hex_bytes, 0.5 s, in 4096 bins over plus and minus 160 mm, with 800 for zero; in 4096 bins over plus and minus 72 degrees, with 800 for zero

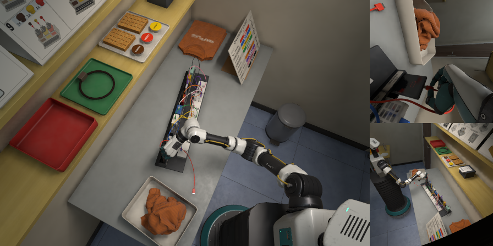R -92 1186 432, -66 73 19, -29 -1 -96, 2, tips 17 34 107, 18 57 109, 7 45 64, -10 43 57, -22 42 51. Base. Camera 1352, 2 89 45, 100 -2 0

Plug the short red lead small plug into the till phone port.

8117F27FC800800800FFF800800800800800800800800800800800800800800800800800800
